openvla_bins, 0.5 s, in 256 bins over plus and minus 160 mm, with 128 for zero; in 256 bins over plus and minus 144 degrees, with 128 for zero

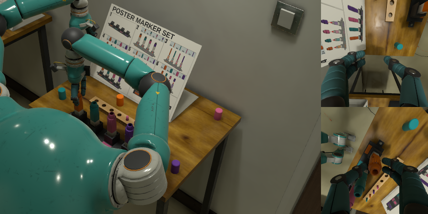R -281 -35 1421, -7 73 68, 5 -68 73, 34, tips 0 -26 145, 12 25 147, -12 25 147. L -289 -218 1539, -6 73 68, -62 51 -60, 43, tips 0 31 146, 12 -29 147, -12 -29 147. Base. Camera 1069, 7 -73 -67

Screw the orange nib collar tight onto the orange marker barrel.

129 127 129 132 89 92 68 128 128 128 128 128 128 128 128 128 128 128 128 128 128 128 86 128 128 128 128 128 128 128 128 128 128 128 128
